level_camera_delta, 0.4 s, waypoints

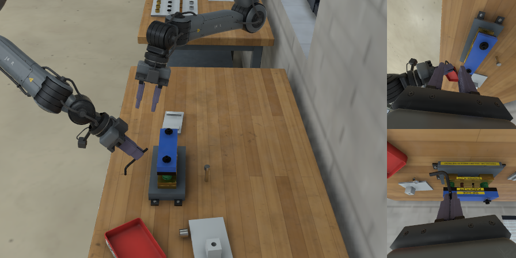R -145 815 922, 68 73 1, -15 13 98, 6. L -125 718 1026, -22 91 -35, 97 24 0, 36. Base. Camera 963, 1 62 79, 100 -2 0

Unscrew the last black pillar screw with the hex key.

R506458521573557465495 L496502500500499501500 B500500500
